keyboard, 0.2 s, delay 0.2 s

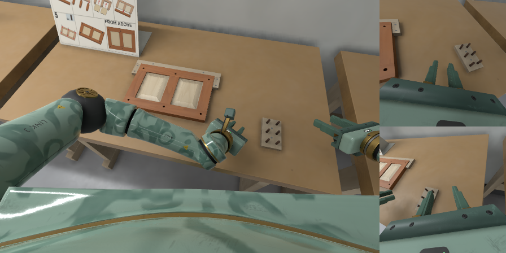R 406 464 260, -20 58 79, 97 1 24, 46. L 159 537 280, 54 57 62, 75 1 -66, 24. Base. Camera 1469, 0 88 47, 100 0 0

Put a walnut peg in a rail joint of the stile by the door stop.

B 2 -12 -3.8
